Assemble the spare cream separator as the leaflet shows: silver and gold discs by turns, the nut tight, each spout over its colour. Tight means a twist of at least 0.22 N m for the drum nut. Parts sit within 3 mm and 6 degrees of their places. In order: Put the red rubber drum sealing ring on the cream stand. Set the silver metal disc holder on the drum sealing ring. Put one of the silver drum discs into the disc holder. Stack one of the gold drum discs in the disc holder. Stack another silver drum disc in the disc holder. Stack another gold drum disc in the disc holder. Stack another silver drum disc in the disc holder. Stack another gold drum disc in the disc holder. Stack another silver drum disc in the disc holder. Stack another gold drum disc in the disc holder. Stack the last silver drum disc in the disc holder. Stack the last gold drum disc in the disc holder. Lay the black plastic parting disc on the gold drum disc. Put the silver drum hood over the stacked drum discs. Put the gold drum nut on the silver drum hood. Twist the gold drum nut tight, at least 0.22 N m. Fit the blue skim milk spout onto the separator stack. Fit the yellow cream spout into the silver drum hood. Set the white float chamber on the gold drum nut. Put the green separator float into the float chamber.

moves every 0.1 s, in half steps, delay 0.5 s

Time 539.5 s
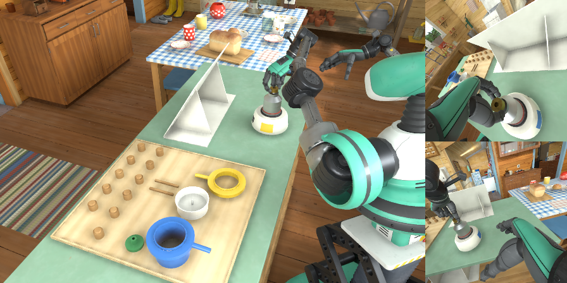C539 R626666568444565449431497572096t515488623i521606624m504606625r487607622l472604602e704667506 L562668544500600501593499537030t515476625i524431626m507431626r490460566l478461560e568627470

L498500498500612498500r500500497
L496500500500614498500t499482494r500500497l500500498
L496500500500614498500t498482494r500500497l500500498
L496500500500614498500l500500498e430526444
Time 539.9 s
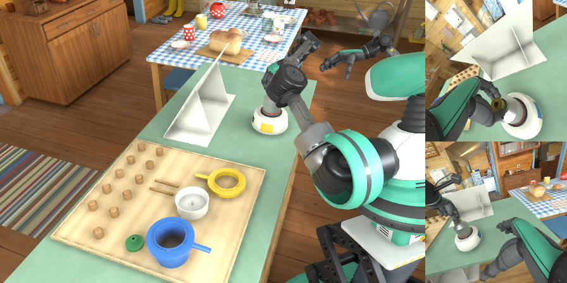C539 R626666568444565449431497572096t515488623i521606624m504606625r487607622l472604602e704667506 L562668544500600500600500491026t516473624i523434625m505431625r490460564l479461558e554622465

L496500500502612498500
L496500502502610498500r500499498l500499498
L494500502500608498500
L494500504500606498500
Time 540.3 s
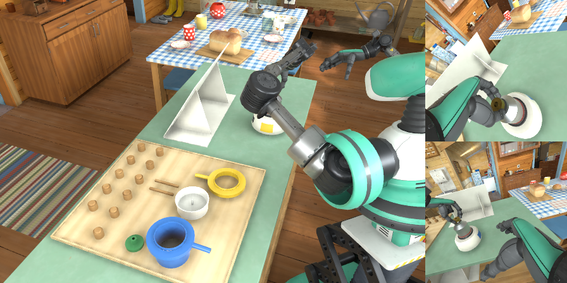C539 R626666568444565449431497572096t515488623i521606624m504606625r487607622l472604602e704667506 L563668544500600499563499422025t517474624i523435625m505432625r490460560l479461555e534621454

L494500504502608498500t497481494r499499499l500499499
L496500504502612498500e533532546
L496500504500608498500
L496500506500598498500t495481494r500498499l500499499
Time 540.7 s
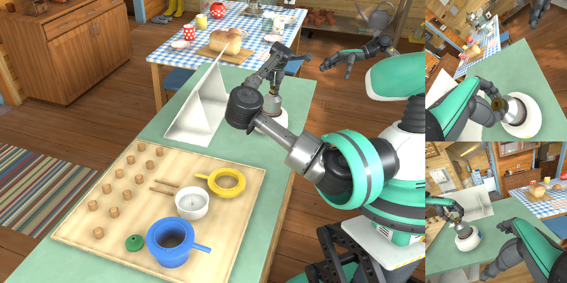C539 R626666568444565449431497572096t515488623i521606624m504606625r487607622l472604602e704667506 L563668543500600499489499401025t517474624i523435625m505432625r491460558l479460552e522628445

L498500506500586498500
L498500506500558498500
hold
Lt493482494
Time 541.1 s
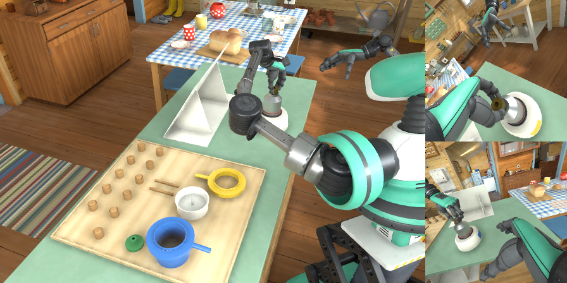C539 R626666568444565449431497572096t515488623i521606624m504606625r487607622l472604602e704667506 L563668543499600499430499429025t517474624i523435625m506432625r490459557l478459551e524636449

hold
Lt495485496i499504499m501507498
L502500506500498500500t498495499i500502500m500503499
L502500506500494500500t501500500i500499500m499500500
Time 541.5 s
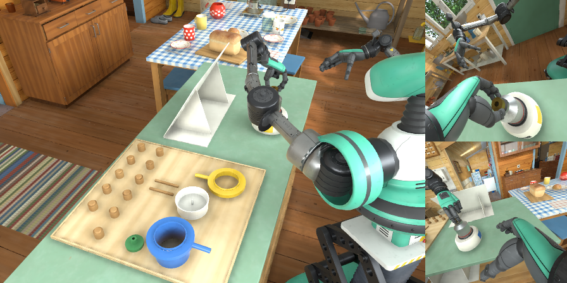C539 R626666568444565449431497572096t515488623i521606624m504606625r487607622l472604602e704667506 L562668543500600500402500482025t518473624i524434625m506432625r490457556l478458550e539638462

L500500506500486500500t500501500m499499500
L500502506500478500500t500501500i500498500m500498500
L500502504500448500500t499501500i500498500m500497500e443500456
L500500502500418500500t498503500i500495500m500495500r500500501l500500501
